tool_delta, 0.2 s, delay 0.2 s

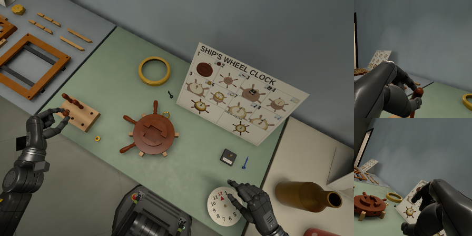R 204 590 -35, -50 67 55, -17 -70 70, 29, tips 15 16 124, 15 77 126, 6 44 74, -10 40 66, -22 39 60. L -358 603 209, 43 53 73, 47 56 -69, 7, tips 15 -31 124, 16 -59 125, 6 -45 62, -10 -42 56, -22 -41 51. Base. Camera 788, 6 95 32, 100 -6 0

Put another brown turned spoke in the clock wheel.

R500500500500500500501t500499500i500500500m500499500r500499500l500500500 L541540495498504535493t501489497i501510497m500500500r500500500l500500500 B500500500
